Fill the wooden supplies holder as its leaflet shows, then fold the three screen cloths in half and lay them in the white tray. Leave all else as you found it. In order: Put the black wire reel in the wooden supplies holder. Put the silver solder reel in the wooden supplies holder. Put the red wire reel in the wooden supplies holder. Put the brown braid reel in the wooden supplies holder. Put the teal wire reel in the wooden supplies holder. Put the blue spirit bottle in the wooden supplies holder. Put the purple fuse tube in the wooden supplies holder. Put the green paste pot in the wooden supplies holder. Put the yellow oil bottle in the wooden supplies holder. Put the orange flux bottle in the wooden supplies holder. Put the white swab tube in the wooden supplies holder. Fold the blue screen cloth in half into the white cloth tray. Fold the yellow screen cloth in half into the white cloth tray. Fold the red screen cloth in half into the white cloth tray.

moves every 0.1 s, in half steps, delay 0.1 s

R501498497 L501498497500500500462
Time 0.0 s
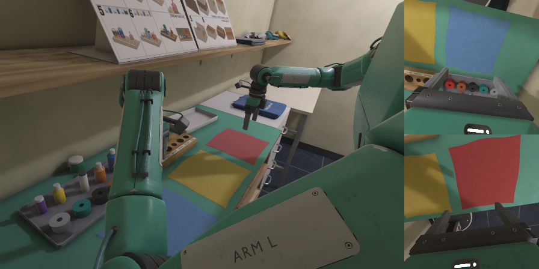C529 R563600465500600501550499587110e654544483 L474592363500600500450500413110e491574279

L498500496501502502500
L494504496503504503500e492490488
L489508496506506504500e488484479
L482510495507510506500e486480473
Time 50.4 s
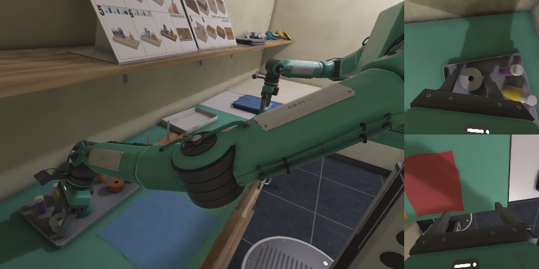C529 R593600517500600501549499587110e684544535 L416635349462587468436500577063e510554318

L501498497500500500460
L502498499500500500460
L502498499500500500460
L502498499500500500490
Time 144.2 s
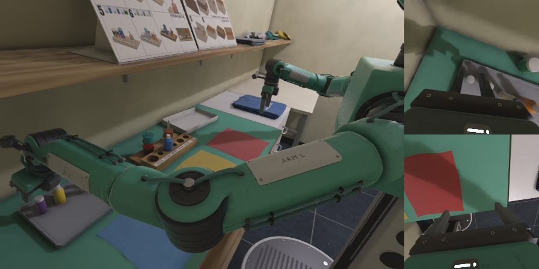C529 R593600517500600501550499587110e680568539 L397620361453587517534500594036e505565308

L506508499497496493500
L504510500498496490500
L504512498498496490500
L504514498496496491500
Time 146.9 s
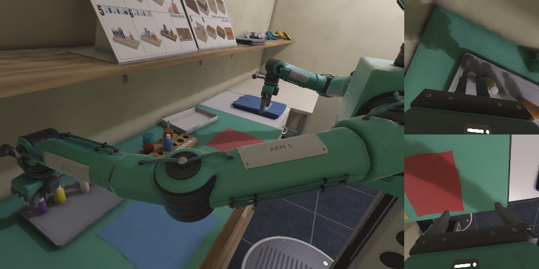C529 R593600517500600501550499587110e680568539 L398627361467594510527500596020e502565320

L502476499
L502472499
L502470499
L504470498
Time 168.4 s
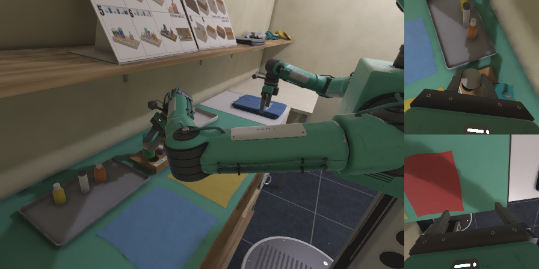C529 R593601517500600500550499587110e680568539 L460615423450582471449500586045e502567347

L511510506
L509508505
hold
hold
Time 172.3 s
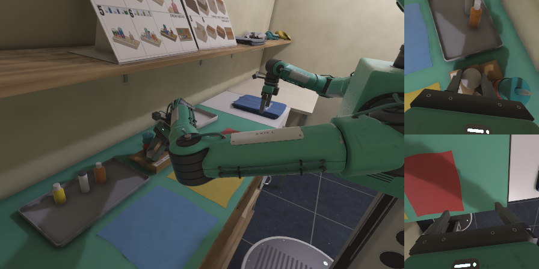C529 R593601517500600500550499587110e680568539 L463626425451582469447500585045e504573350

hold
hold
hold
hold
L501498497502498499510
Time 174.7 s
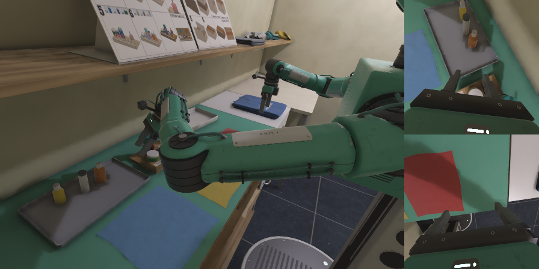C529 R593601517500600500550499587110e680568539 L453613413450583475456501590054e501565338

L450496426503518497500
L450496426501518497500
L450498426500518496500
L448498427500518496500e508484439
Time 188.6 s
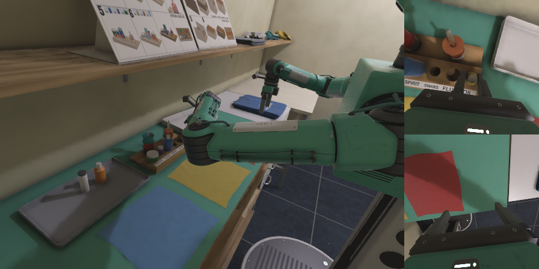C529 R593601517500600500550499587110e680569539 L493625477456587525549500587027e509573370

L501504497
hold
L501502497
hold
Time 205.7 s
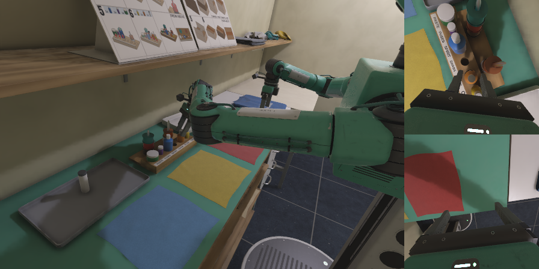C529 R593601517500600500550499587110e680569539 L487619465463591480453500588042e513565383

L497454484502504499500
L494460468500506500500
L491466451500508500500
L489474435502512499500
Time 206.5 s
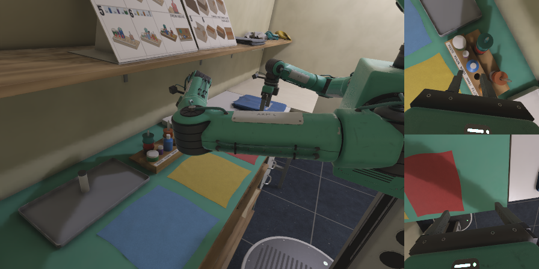C529 R593601517500600500550500587110e680569539 L482606446461591487466499594042e503560362

L447496416499518498500e484488411
L442498419499518498500e490490413
L442500419501518497500
L444500418501518497500
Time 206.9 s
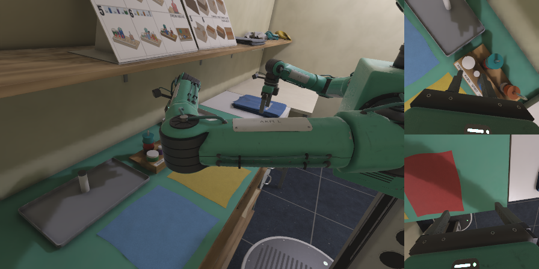C529 R593601517500600500550500587110e680569539 L471605429461592492479500598042e499558343

L443500416499518498500
L444500418500518500500
L443500420502518499500
L442500419501516497500
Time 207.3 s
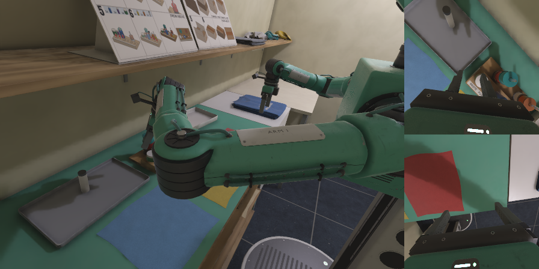C529 R593601517500600500550499587110e680568539 L459606413461592497492500600042e499557325

L440500419499516498500
L437502427500516500500
L431504439500514500500e509494465
L427504449500512500500e503492483
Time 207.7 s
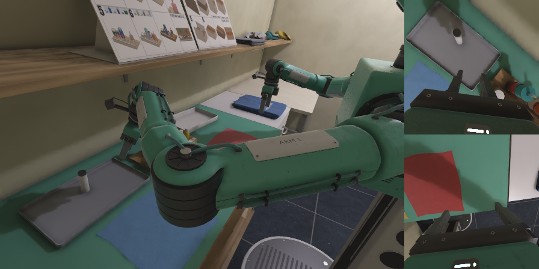C529 R593600517500600500550499587110e680568539 L447606399462593501502500600042e502556311

L428504457500510500500
L433504462501508502500
L437504467501506502500
L445506470500506500500
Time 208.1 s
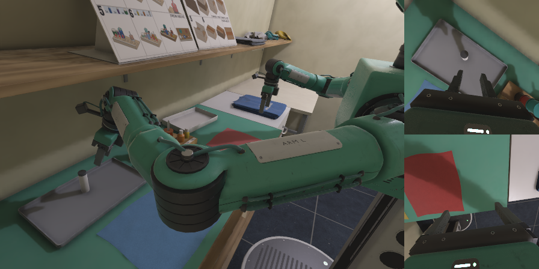C529 R593601517500600500550499587110e680569539 L430608389463593504510499599042e502555309

L452508475500504500500
L460510483501504502500
L467514491
L476516495
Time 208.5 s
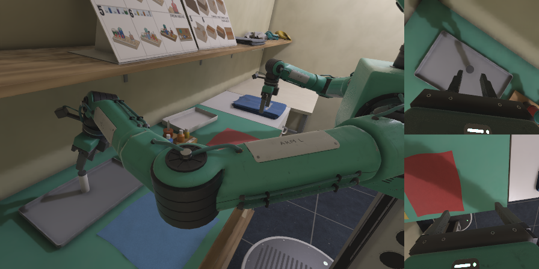C529 R593600517500600501550499587110e680569539 L420610385463593506514499599042e502556311

L484518498
L489514500
L491510500
L496504500
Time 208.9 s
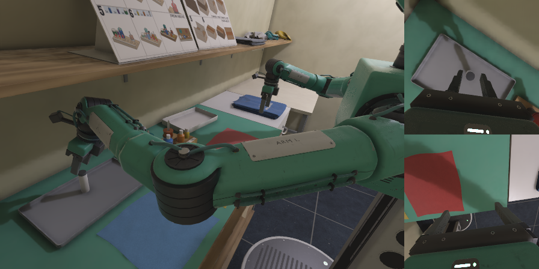C529 R593600517500600501550499587110e680569539 L417613385463593506514499599042e501558314

hold
hold
hold
L501504497
L503510497
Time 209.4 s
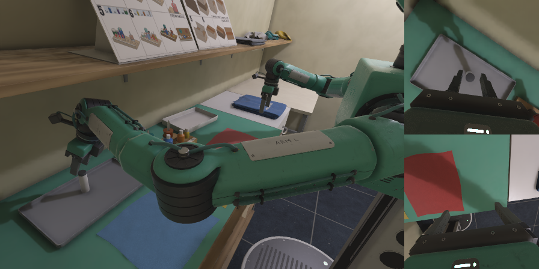C529 R593600517500600501550499587110e680569539 L416614385463593506514499599042e501558314

L503516497
L503520497
L503524497497500499500
L504524498
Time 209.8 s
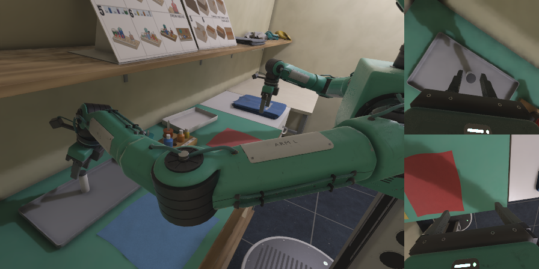C529 R593600517500600501550499587110e680569539 L416618385463593506514499599042e502560314

L504518498
L504512498
L504506498
hold
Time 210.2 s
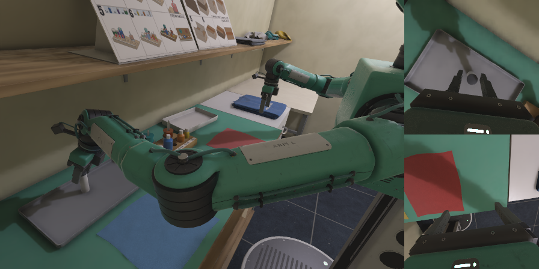C529 R593601517500600500550499587110e680569539 L416622384463593505514501599042e502561315

L502498499
hold
L502498499500500500496
L502498499
L502498499500500500496
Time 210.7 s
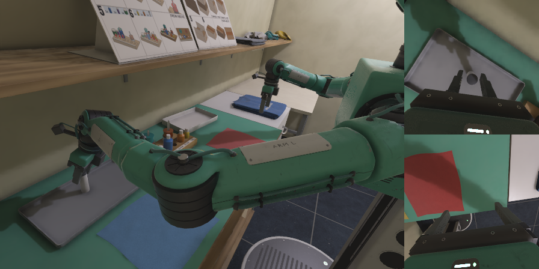C529 R593600517500600501550499587110e680569539 L416622384463593505514500599038e502562315

L502498499500500500496
hold
L502498499500500500496
hold
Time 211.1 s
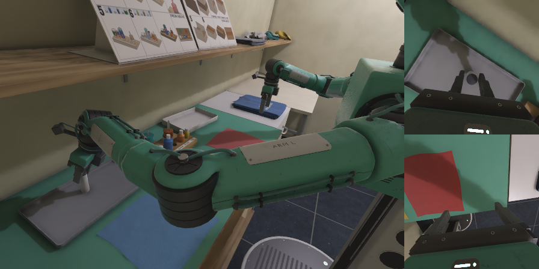C529 R593600517500600500550499587110e680569539 L416622384463593505514501599030e502562315

L502496499500500500496
hold
L502498499501500502496
hold
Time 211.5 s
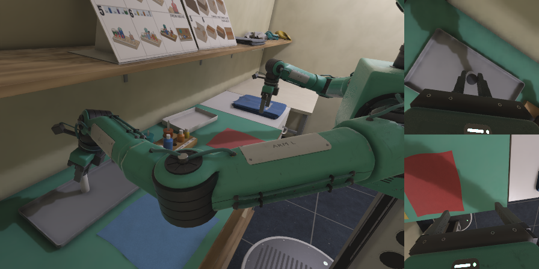C529 R593600517500600500550499587110e680569539 L416622384463593505514501599024e502561315

L501498497500500500496
hold
hold
hold
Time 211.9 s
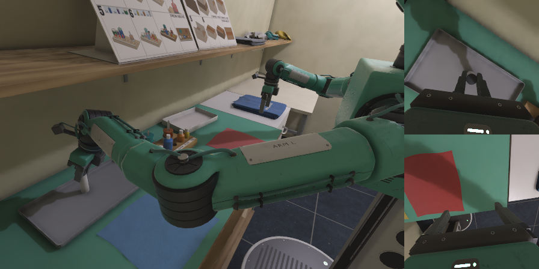C529 R593600517500600501550499587110e680569539 L416622384463593505514501599023e502562315

hold
L502492499
L502486499
L502478499
L502474499
L502470499502500499500
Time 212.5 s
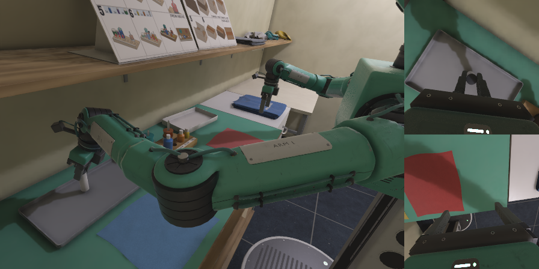C529 R593600517500600500550499587110e680569539 L416620384463593505514501599023e502561315

L502470499e498484501
L504470498
L506472499
L510472502500498500500
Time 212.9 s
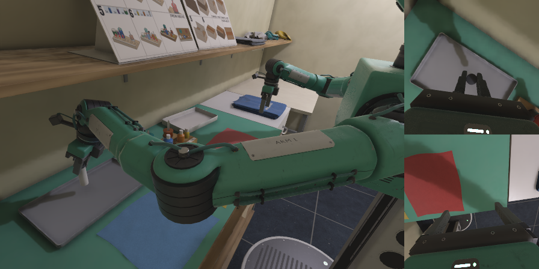C529 R593600517500600501550499587110e680568539 L417614385463593505514500599023e501558314

L516474506
L527478512500496500500
L538484516500494500500
L549490522500490500500
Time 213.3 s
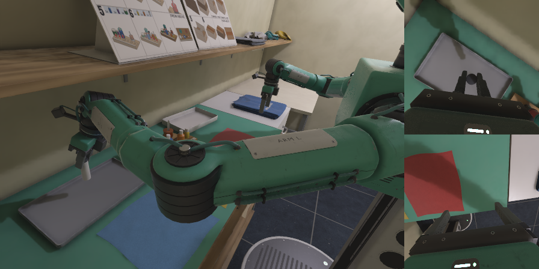C529 R593600517500600500550499587110e680568539 L420610386463593505512500599023e501556313

L560494526500488500500
L571498532500488500500
L576498534500486500500
L580498537500486500500
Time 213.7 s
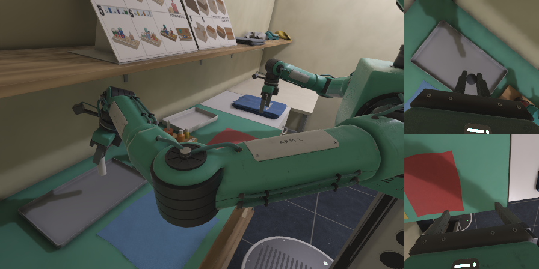C529 R593600517500600500550499587110e680569539 L429608390462593502505500600023e502556311

L581498538500486500500e496500515
L582500538499484498500e496502520
L582498538501484497500e495506524
L582498538502486499500e495506524
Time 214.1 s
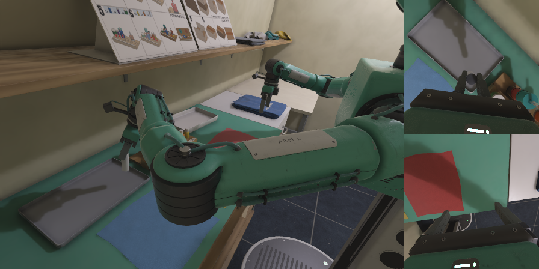C529 R593601517500600500550499587110e680569539 L448608399462593498494500600023e501557313

L582498538500486500500
L580498541499484498500
L576498547499482498500
L567500553500478500500
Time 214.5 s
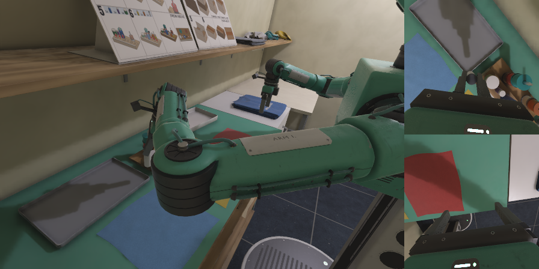C529 R593600517500600501550499587110e680569539 L465608407463593494483500598023e500558318

L561500563500474500500
L554500568500472500500
L551500571500472500500
L551500571500472500500e504506592
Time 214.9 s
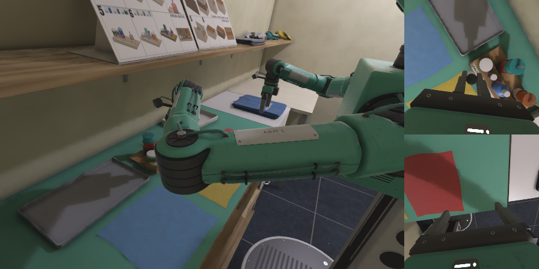C529 R593601517500600501550499587110e680569539 L478608420465593487466500594023e500561334

L551498571500472500500e503478595
L548498568500474500500e504458592
L541498567500476500500e510468585
L525500561502478499500e515488577
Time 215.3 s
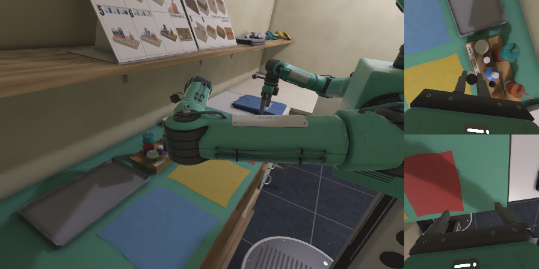C529 R593601517500600500550499587110e680569539 L488609435468593480448500585023e500557352

L506502552502482499500
L485502544501486502500
L474502540501492502500
L471502533501494502500
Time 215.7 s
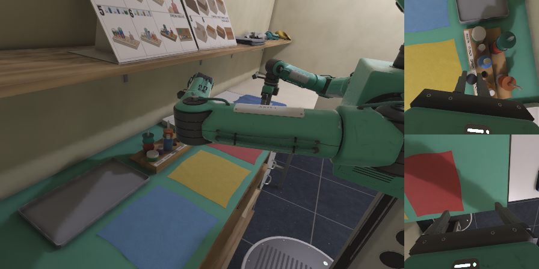C529 R593601517500600500550499587110e680569539 L490609447471593476437500577023e504556366

L471504528502496499500
L474504520502496499500
L481504515
L484504509
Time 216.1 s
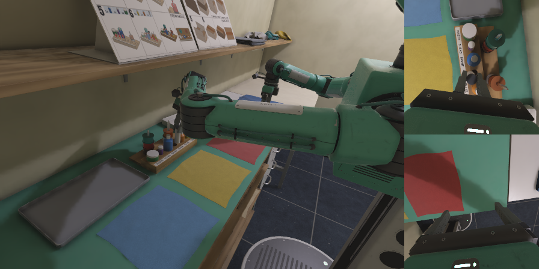C529 R593601517500600500550499587110e680569539 L484610453473593475434500575023e506556374

L489506505
L496504502501500502500
L499500498
hold
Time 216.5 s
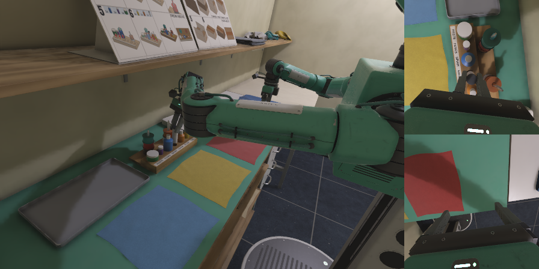C529 R593601517500600500550499587110e680569539 L482612455473593475433500575023e507556376

hold
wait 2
L501500497
L501502497
L500502496
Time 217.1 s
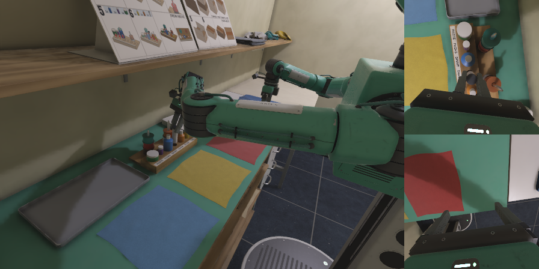C529 R593601517500600500550499587110e680569539 L482612455472593476433499575023e507556376

L500502496
L500504496497498499500
L501506497
L501508497500500500500
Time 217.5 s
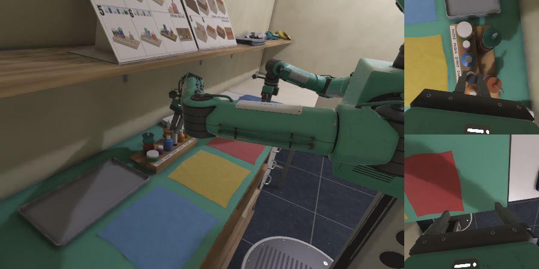C529 R593601517500600500550499587110e680569539 L481613455472593475433500574023e507557376

L501508497
L500508496
L501508497
L501510497
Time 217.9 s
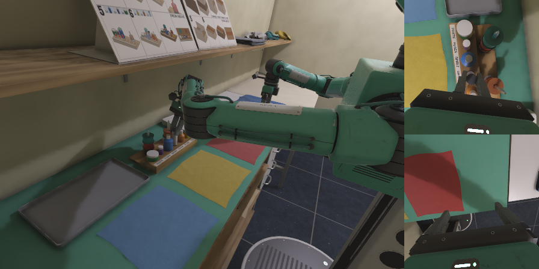C529 R593601517500600500550499587110e680569539 L481615455472593475433500574023e508558376

L501510497
L501508497
L501508497
L501508497
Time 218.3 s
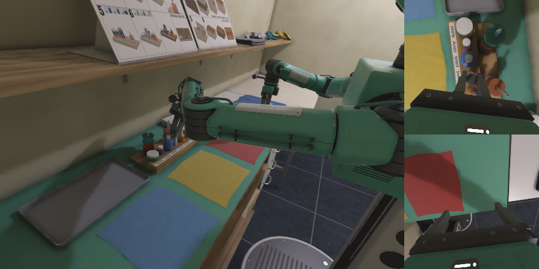C529 R593601517500600500550499587110e680569539 L481617455472593475433500574023e508559376

L501508497
L501508497
L501506497
L501504497
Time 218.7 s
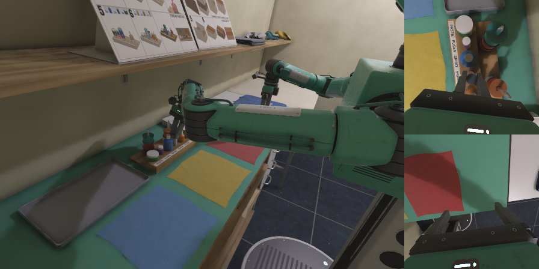C529 R593601517500600500550499587110e680569539 L481619455472593475433500574023e508560376

L501502497
L501502497
L501502497
hold
L501498497
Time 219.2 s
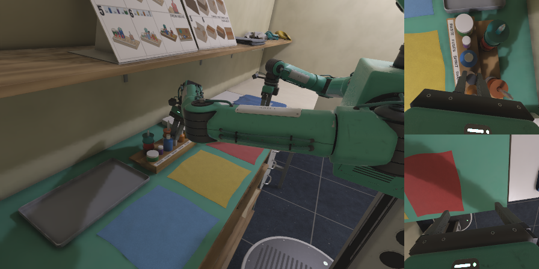C529 R593600517500600500550499587110e680569539 L481620455472593475433500574023e508561377

hold
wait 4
L501498497500500500517
hold
hold
